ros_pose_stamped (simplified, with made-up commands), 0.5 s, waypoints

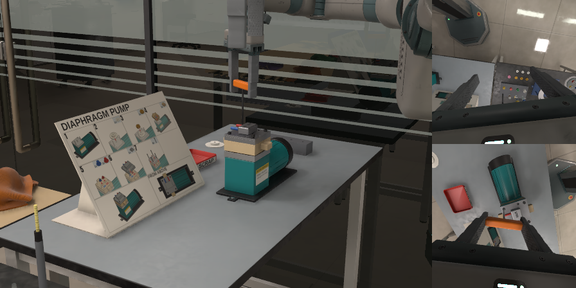R 532 -287 282, 0 0 -100, -73 69 0, 79. L 378 460 533, 0 0 -100, 0 100 0, 128. Base. Camera 205 1347 640, 23 -93 -30, -97 -24 0
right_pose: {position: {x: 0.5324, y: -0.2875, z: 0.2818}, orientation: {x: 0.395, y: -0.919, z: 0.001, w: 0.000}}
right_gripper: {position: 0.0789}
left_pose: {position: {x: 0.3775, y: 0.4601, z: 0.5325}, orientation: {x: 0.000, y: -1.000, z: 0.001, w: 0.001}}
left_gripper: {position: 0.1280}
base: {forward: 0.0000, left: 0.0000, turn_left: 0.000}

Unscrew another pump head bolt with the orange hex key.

right_pose: {position: {x: 0.5325, y: -0.2871, z: 0.2871}, orientation: {x: -0.080, y: -0.997, z: -0.002, w: 0.001}}
right_gripper: {position: 0.0694}
left_pose: {position: {x: 0.3773, y: 0.4602, z: 0.5326}, orientation: {x: 0.000, y: -1.000, z: 0.000, w: 0.001}}
base: {forward: 0.0000, left: 0.0001, turn_left: 0.000}
